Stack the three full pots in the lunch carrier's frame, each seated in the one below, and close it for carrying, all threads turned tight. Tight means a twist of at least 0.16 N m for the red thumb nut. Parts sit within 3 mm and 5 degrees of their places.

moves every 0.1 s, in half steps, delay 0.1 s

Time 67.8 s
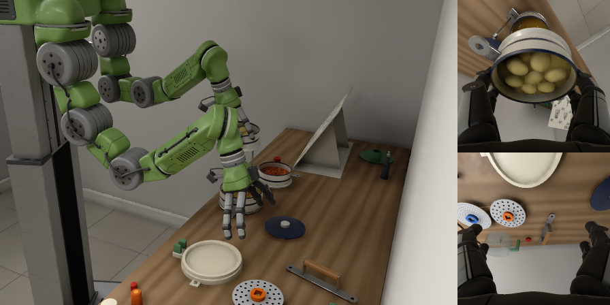C523 R521639478532593483547500588126t519412637i518588638m482588638r482412638e440622513 L513614569535593514467499595124t519570647i518431648m482431648r482570647e437593602

Li504556502m504553502r504445502
Li504556502m504553502r504445502
Li504556501m504553501r504445501
Li504556501m504553501r504445501
L502504500i504556502m504553502r504445502
L506516499498500500500i504556502m504553502r504445502
L513530499i504556502m504553502r504445502
L517540498i504556501m504553501r504445501
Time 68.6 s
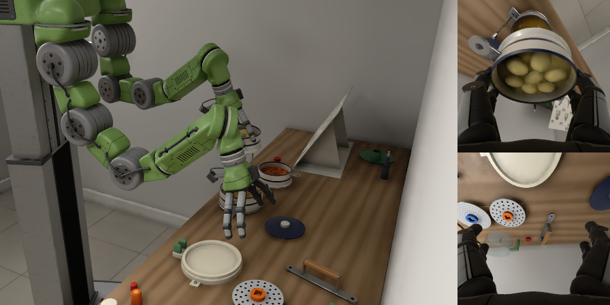C523 R521639478533593483547500588126t519412637i518588638m482588638r482412638e440622513 L515617569535593513467499595124t519570647i518431648m482431648r482570647e438596602

L515544497i504556501m504553501r504445501
L507540497498500498500i504556502m504553502r504445502
L500532500i504556502m504553502r504445502
L495524503i504556502m504553502r504445502
L495518503i504556501m504553501r504445501
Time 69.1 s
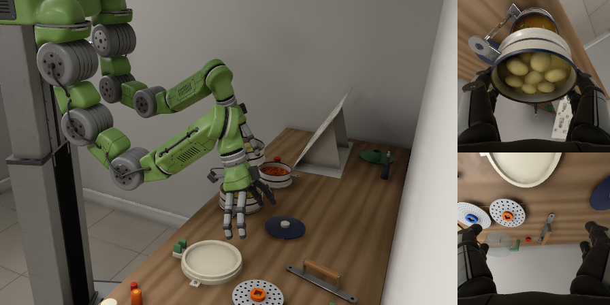C523 R521639478532593483547500588126t519412637i518588638m482588638r482412638e440622513 L517628568536593512467500594124t519570647i518431648m482431648r482570647e439603602

L497516503i504556501m504553501r504445501
L498510502i504556502m504553502r504445502
Li504556502m504553502r504445502
Li504556502m504553502r504445502
Li504556501m504553501r504445501
Li504556501m504553501r504445501
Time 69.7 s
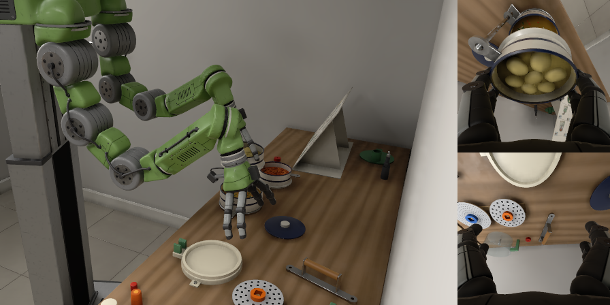C523 R521639478532593483547500588126t519412637i518588638m482588638r482412638e440622513 L517631568536593512467500594124t519570647i518431648m482431648r482570647e438604602

L498506502i504556502m504553502r504445502
L498520502i504556502m504553502r504445502
L497538503i504556502m504553502r504445502
L495554503i504556502m504553502r504445502
L495562503i504556502m504553502r504445502
L496564501i504556502m504553502r504445502
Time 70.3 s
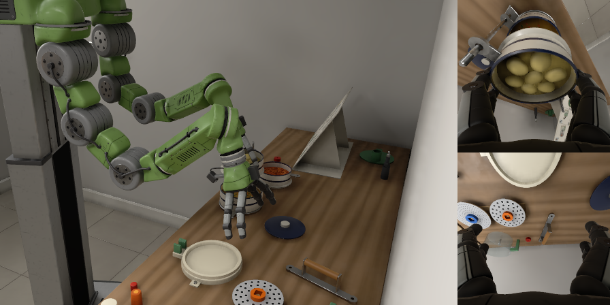C523 R521639478532593483547500588126t519412637i518588638m482588638r482412638e440622513 L517640568535593513467500594124t519570647i518431648m482431648r482570647e436610604

L498556502i504556502m504553502r504445502
L498544502t497464504i504556501m504553501r504445501
L498530502i504556501m504553501r504445501
L496518501i504556502m504553502r504445502
L496506501i504556501m504553502r504445502
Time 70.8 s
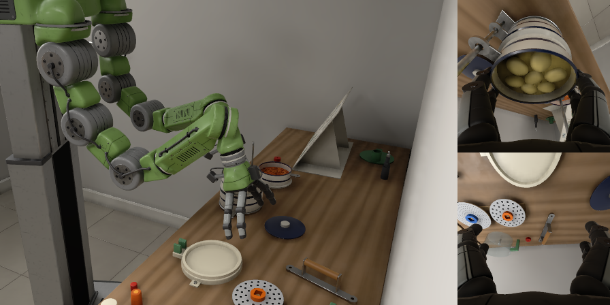C523 R521639478532593483547500588126t519412637i518588638m482588638r482412638e440622513 L517653568536593513467500594124t518570647i518431648m482431648r482570647e435616605

Li504556502m504553502r504445502
L497500503i504556502m504553502r504445502
Li504556502m504553502r504445502
Li504556502m504553502r504445502
Rt500501501i500499501m500499501r500501501 Li504556502m504553502r504445502
Rt500505504i500495504m500495504r500505504 Li504556502m504553502r504445502
Rt500510507i500490507m500490507r500510507 Li504556502m504553502r504445502
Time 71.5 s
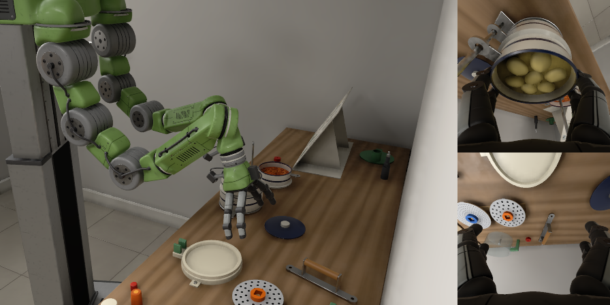C523 R521639478532593483547500588126t519413639i518587639m482587639r482413639e440622513 L517653568535593513467500594124t518570647i518430648m482431648r482570647e435616605

Rt500512508i500488508m500487508r500513508 Li503556501m504553502r503445502
Ri500490506 L498500502i503556501m503553502r503445502
Rt500505503i500494503 Li503556502m503553502r503445502
Li503556502m503553502r503445502
Li503556501m503553502r503445502
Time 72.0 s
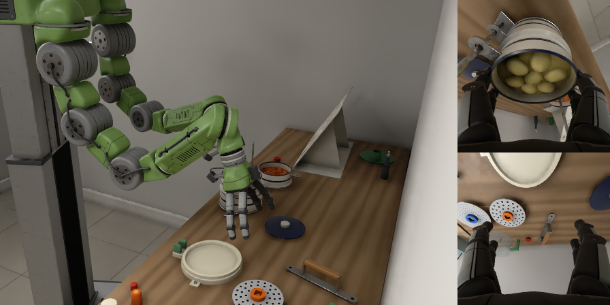C523 R521639478533593483547500588126t519426647i518574647m482574647r482426646e440622513 L517653568535593513467500594124t518570647i518430648m482431648r482570647e435616605

Rt500501500i500499500m500498500r500502500 L498502502t498468505i503551503m503548503r503450503
Rt500507500i500493500m500493500r500507500 Lt499486504i501523505m501521505r501478505
Rt500512500i500488500m500488500r500512500 L498500502t500501500i500500501m500500501r500500501
Ri500489500m500489500r500512500 Li500499500m500499500r500501500
Rt500508500i500489500m500489500r500511500 L497500503500500500500t500501500i500499500m500499500r500501500
R503502513500498500500t500506500i500489500m500489500r500511500 Lt500501500i500499500m500499500r500501500
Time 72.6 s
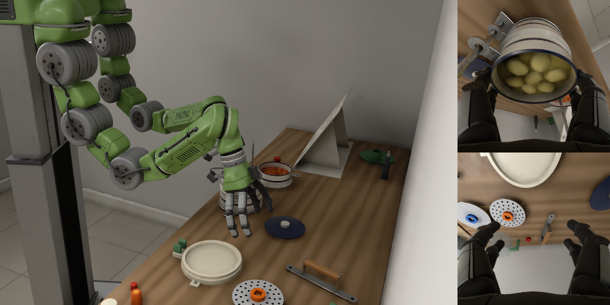C523 R521639478532593483547500588106t519439647i518561647m482560647r482440647e440622513 L517654568536593513467500594126t518573647i518427647m482427647r482573647e435616605

R510510531500494500500t500505500i500489500m500489500r500512500 Lt500503499i500498499m500498499r500502499
R521520554500488500500t500506500i500489500m500489500r500512500 L500488502t500510494i500491494m500491494r500510494
R531526574500484500500t500507499i500489497m500489497r500512496 L500470502t500512493i500488493m500488493r500512493
R538530588500482500500t500508499i500489493m500489493r500512491 L500438502t500507496i500491495m500491495r500508495
R541534593500480500500t500508500i500488488m500488488r500513486e506506518 L500412502i500497498m500496498r500503498e514456491
